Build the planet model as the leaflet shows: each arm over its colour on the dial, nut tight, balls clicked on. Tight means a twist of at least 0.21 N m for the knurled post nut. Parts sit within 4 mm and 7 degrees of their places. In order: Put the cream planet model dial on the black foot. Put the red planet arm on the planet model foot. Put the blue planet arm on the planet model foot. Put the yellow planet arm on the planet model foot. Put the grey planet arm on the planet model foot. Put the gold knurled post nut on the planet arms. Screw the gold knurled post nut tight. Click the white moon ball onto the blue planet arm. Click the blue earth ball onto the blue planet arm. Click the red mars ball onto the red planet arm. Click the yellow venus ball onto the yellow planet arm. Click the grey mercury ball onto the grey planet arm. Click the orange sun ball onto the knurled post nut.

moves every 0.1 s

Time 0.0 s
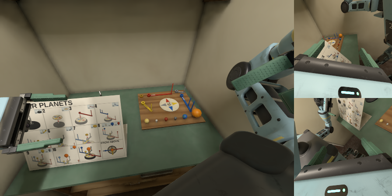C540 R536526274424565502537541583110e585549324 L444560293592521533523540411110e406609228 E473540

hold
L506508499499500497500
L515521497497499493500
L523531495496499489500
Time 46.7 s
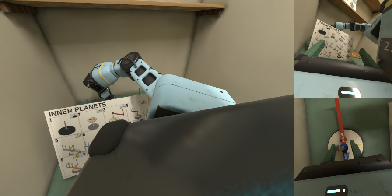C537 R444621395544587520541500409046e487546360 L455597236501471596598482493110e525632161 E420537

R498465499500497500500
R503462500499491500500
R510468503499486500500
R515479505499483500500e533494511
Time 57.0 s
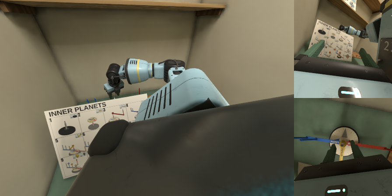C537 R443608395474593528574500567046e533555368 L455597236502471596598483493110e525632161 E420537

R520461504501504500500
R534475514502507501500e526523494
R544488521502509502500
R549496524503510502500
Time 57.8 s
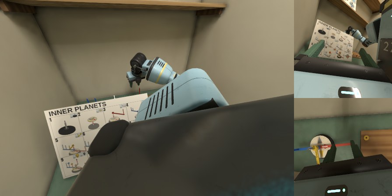C537 R480597412479588542589500546046e556575359 L455596236502471596598483493110e525632161 E420537

R549500524504510501500
R549500524504510501500
R548500524504510501500
R548500524504510501500
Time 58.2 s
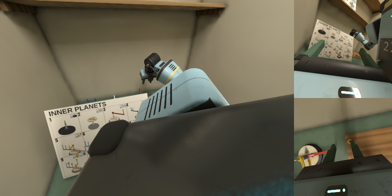C537 R501597423483585549595500532046e564582352 L455596236502471596598483493110e525632161 E420537

R548499524504510501500
R549499524504510501500
R549499524504510500500
R549500524504511500500
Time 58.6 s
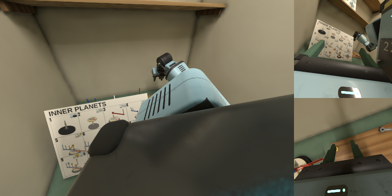C537 R522597434490582556599500517046e569584347 L455596236501471596598483493110e525632161 E420537

R548500524504511500500
R549501523504510500500
R548503523505510500500
R548505523505510500500
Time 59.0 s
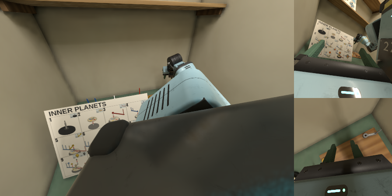C537 R543598445499579562600500501046e572585345 L455596236501471596598483493110e525632161 E420537

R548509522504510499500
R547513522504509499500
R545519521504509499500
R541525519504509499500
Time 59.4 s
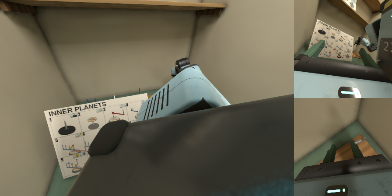C537 R564605454509575565599500487046e572584345 L455596236501471596598483493110e525632161 E420537

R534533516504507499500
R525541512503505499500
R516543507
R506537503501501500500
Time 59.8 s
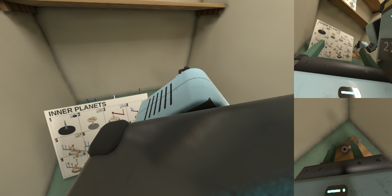C537 R574621459513573567598500481046e570587345 L455596236501471596598483493110e525632161 E420537

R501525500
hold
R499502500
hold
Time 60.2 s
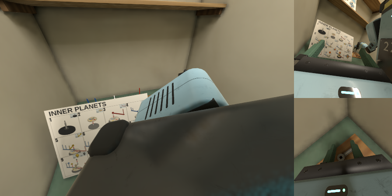C537 R574626459513573567598500480045e569589345 L455596236501471596598483493110e525632161 E420537

hold
hold
hold
R491489491
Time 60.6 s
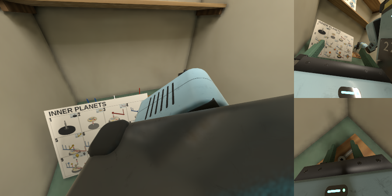C537 R573625459513573567598500480046e569589345 L455596236501471596598483493110e525632161 E420537

R482482484
R484495485
R490513491
R496515496
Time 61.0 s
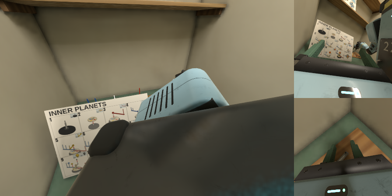C537 R567625453514573567598500480046e572592340 L455596236501471596598482493110e525632161 E420537

hold
hold
hold
hold
hold
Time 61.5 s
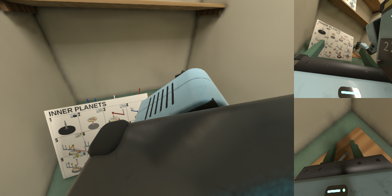C537 R567626453513573567598500480046e572593340 L455596236501471596598483493110e525632161 E420537

R500499493498495500500e503502495
R500498486496489501500
R500498481495485501500
R500498479495483501500
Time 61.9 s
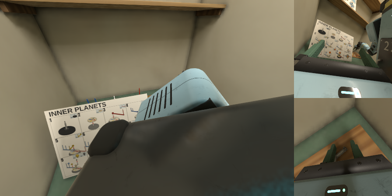C537 R567626448504576565600500494046e575593336 L455597236501471596598483493110e525632161 E420537

R500497478495482501500
R501497477495482500500
R501497477495482499500
R501497478495482499500
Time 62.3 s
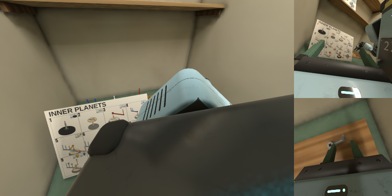C537 R567624438488580558598499522046e583591330 L455597236501471596598483493110e525632161 E420537

R501498477494482499500
R501497477494482499500e508496492
R501497476495482499500
R501497476495482499500
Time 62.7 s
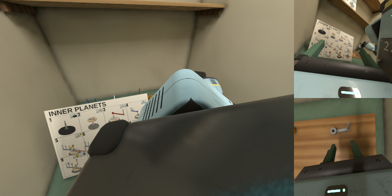C537 R568623428475585547588499547046e587589325 L455597236501471596598482493110e525632161 E420537

R502497476495482498500
R502497477495482497500
R502497477496482497500
R503497476496482497500
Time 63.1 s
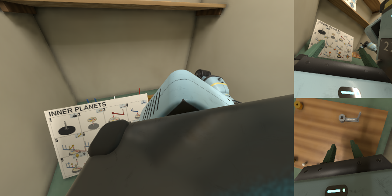C537 R568622417468588534572499570046e591585322 L455597236501471596598483493110e525632161 E420537

R503499476496482497500
R503500477496482497500
R503503476496482496500e504498493
R503505477497483496500
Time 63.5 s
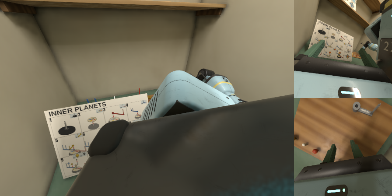C537 R570622407466592520550500587046e593582319 L455597236501471596598483493110e525632161 E420537

R502511482498486497500
R502516488498491498500
R501512494499496499500
hold
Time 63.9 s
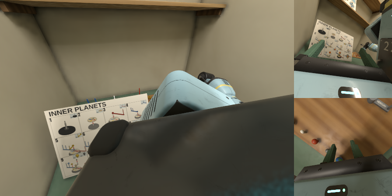C537 R571627401467593513537500593046e594583317 L455597236501471596598482493110e525632161 E420537

hold
hold
hold
R497499506500505502500
R494498513501511503500
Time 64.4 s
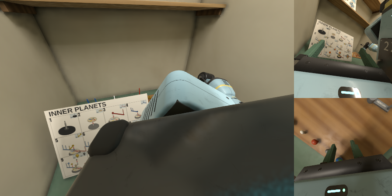C537 R570627402466593514540500592046e594584317 L455597236501471596598483493110e525632161 E420537

R491497518503515504500
R490496520503516504500
R490496521503517504500
R490496521504518504500
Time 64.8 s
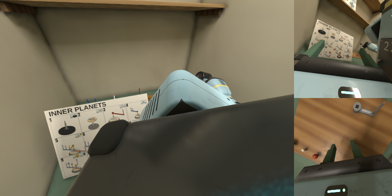C537 R566625411465590526560501580046e592586320 L455597236501471596598483493110e525632161 E420537

R490497521505518504500
R490497521505517504500e492511504
R491496521505517503500e492510505
R491496521505518503500e493508505
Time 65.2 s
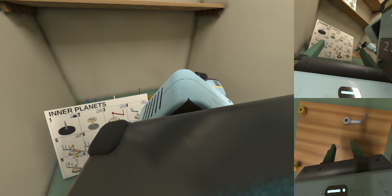C537 R562623420468586541579500561046e589590321 L455597236501471596598482493110e525632161 E420537

R491496521505518503500e493506506
R492496521505517502500e492506507
R492496520505517501500e491507507
R492497520506517501500
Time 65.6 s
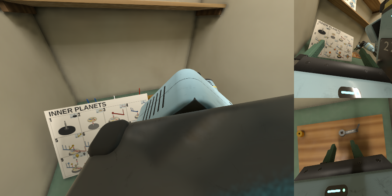C537 R558622429478582553592500538046e585592325 L455597236501471596598483493110e525632161 E420537

R492497520506517501500
R493499520506518501500
R493502520506518501500
R493505519506517500500
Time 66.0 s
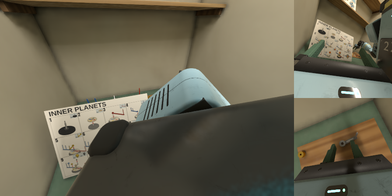C537 R555621438492576564599500512046e580595329 L455597236501471596598483493110e525632161 E420537

R495511514505513500500
R496515509503508500500
R498511504501504500500
hold
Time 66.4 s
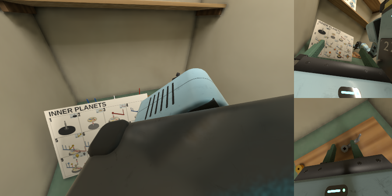C537 R553626442501573568600500498046e575599331 L455597236501471596598482493110e525632161 E420537

hold
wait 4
R501501500
hold
hold
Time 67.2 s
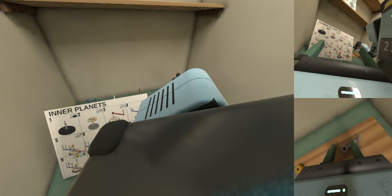C537 R553626442501573568600500498046e575599331 L455597236501471596598483493110e525632161 E420537

hold
R499509500
R499518500500500499500
R500521499
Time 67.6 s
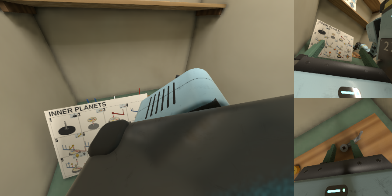C537 R553631442502573568600500498046e574600331 L455597236501471596598483493110e525632161 E420537

R500517499
R499510500
R499503500
hold
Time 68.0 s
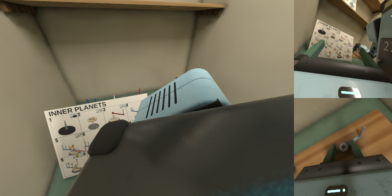C537 R553635442502573568600500498046e574602330 L455597236501471596598483493110e525632161 E420537

R500500500500500500460
R500500500500500500460
R500500500500500500464
hold
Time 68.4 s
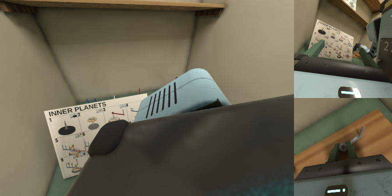C537 R553635442502573568600500498026e574602330 L455597236501471596598483493110e525632161 E420537

R501498500
R500487500
R499472501
R497458500500499500500
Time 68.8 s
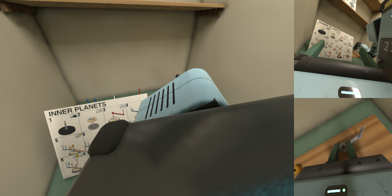C537 R553627442501573568600500498026e575599331 L455597236501471596598483493110e525632161 E420537

R494450499500498500500
R487449496500495500500
R479452493500492500500e503487508
R470459489500488500500
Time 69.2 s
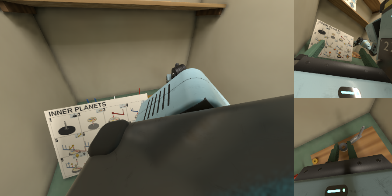C537 R546605439495573568600499508026e578593334 L455597236501471596598482493110e525632161 E420537

R462466486500484501500
R457475484499483501500
R455483483499482500500
R455490482500481500500
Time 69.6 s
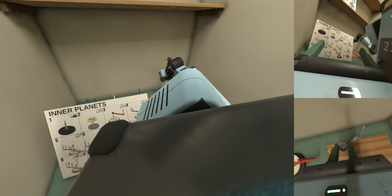C537 R527595431478573564594499534026e577589337 L455596236501471596598483493110e525632161 E420537

R456495482500481501500
R455498481499482501500
R455499481499482501500
R455500481500481500500
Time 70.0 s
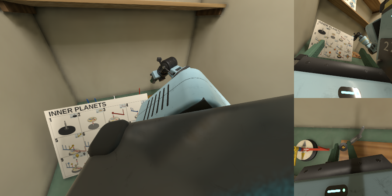C537 R508594423460573555581500558026e575589339 L455596236501471596598483493110e525632161 E420537

R456500481500481500500
R456500480500481501500
R456500480499482501500
R456500480499482500500
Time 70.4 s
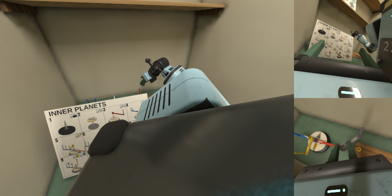C537 R488594414447573542562500579026e571588344 L455596236501471596598483493110e525632161 E420537

R457501480500481500500
R457501480500481501500
R457500480499482501500
R457501480499482500500
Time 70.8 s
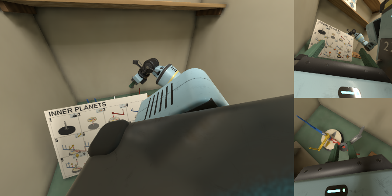C537 R470594405437573526538500593026e565585350 L455596236501471596598483493110e525632161 E420537

R457503480500482500500
R457506479500481500500
R460509480500482500500
R470513485500486501500
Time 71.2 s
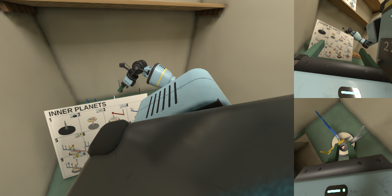C537 R452597396433574508511499599026e556579357 L455596236501471596598482493110e525632161 E420537

R481516490500491501500
R491511495
R497504498500499500500
R500500500
hold
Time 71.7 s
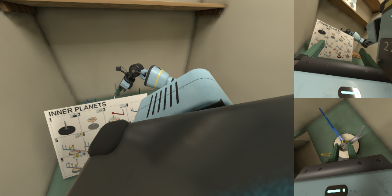C537 R448601394432573504506500600026e554579359 L455596236501471596598483493110e525632161 E420537

hold
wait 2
R491501501
R483502503
R482503503500501500500
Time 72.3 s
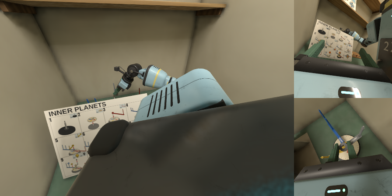C537 R444601395432573504506500600026e551576360 L455596236501471596598483493110e525632161 E420537

R486505502
R493509501
R499512501
R501515500
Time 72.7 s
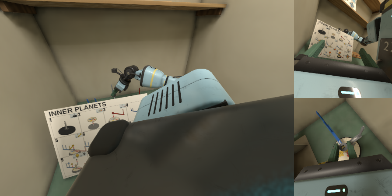C537 R441605395432573505507500600026e549575362 L455596236501471596598483493110e525632161 E420537

R501518500
R500519500
R500517500
R501512500
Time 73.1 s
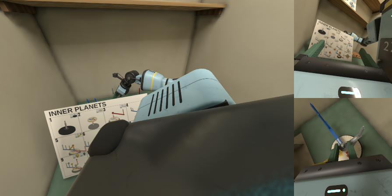C537 R441613395432573505507500600026e549576361 L455596236501471596598482493110e525632161 E420537

hold
hold
hold
hold
R501502500500500499520
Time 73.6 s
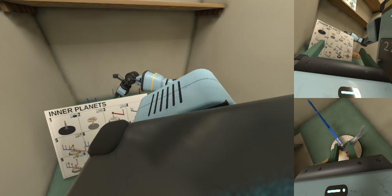C537 R441613395432573505507500600027e549577361 L455597236501471596598483493110e525632161 E420537

hold
hold
hold
R502491500
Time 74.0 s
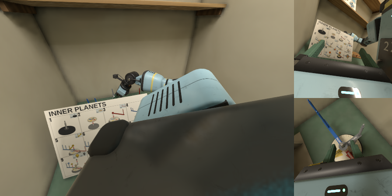C537 R441613395432573505507500600046e549577361 L455596236501471596598482493110e525632161 E420537

R507476500
R516465503499499498500
R528464509499499494500
R538472517499498489497
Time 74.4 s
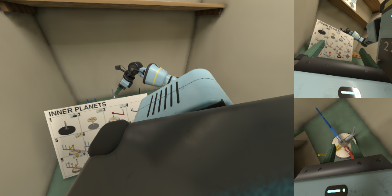C537 R450599398436577504506500600044e551576360 L455596236502471596598483493110e525632161 E420537

R546484523499497484500
R550494527499497482500
R551499529499497481500
R551501529499497480500
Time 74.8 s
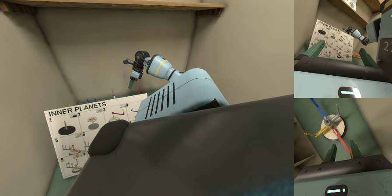C537 R471597410458591501501500600043e551571362 L455596236501471596598483493110e525632161 E420537

R551501529499497480500
R552505529500497480500
R551510529500497481500
R547520527500497483500
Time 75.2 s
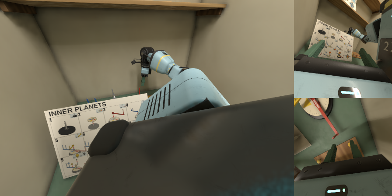C537 R493600423484599499496500600043e548565364 L455596236501471596598483493110e525632161 E420537

R539532522501497485500
R529543516501498488500
R519549511501499492500
R511547506501499496500
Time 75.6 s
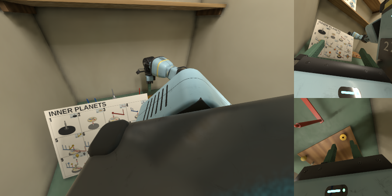C537 R504620429500600500494500600043e547564365 L455596236501471596598482493110e525632161 E420537

R506539503
R502525501e498498501
R500510500
R500502500
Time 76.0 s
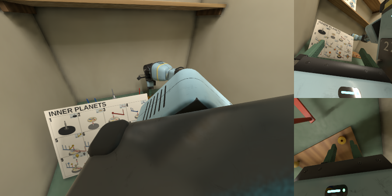C537 R504629429500600500493500600043e546564365 L455597236501471596598483493110e525632161 E420537

R500500500
hold
hold
R498509499
R497518497
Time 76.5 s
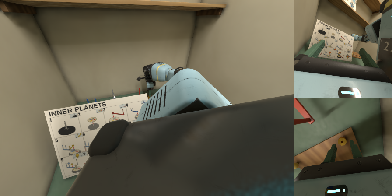C537 R504632429500600500494500600043e545564365 L455597236501471596598483493110e525632161 E420537

R498521498
R500518500
R500510501
R500503500
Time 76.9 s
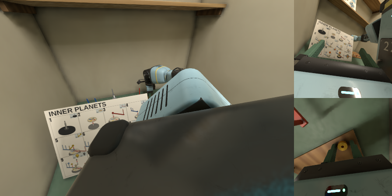C537 R503638429500600500494500600043e544564365 L455597236501471596598483493110e525632161 E420537

hold
R501500500500500500460
R500500500500500500460
R500500500500500500466
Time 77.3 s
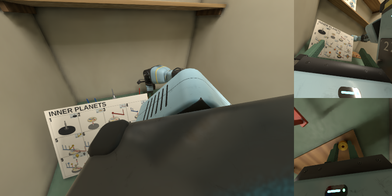C537 R503638429500600500494500600029e544564365 L455597236501471596598483493110e525632161 E420537

hold
R500498500
R499487500
R499473500
R498459499500499499500
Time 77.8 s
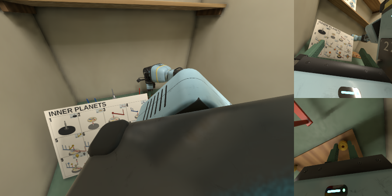C537 R503632429500600500494500600029e545564365 L455597236501471596598483493110e525632161 E420537

R497451498499498499500
R493448497499494500500
R488450495500490500500
R482457492500486500500
